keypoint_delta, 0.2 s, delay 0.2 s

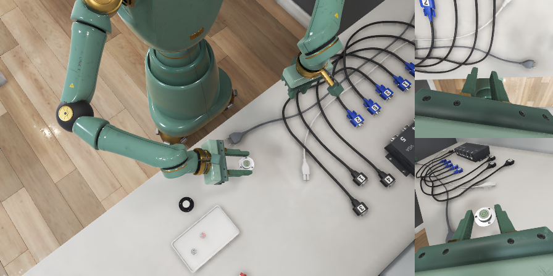R 81 912 267, 88 46 10, 10 1 -99, 43. L 223 833 444, -1 100 0, -91 -1 -41, 25. Camera 1844, -2 94 35, 100 3 0

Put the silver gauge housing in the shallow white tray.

R463509446514501431480500445 L499500500501500500501500500
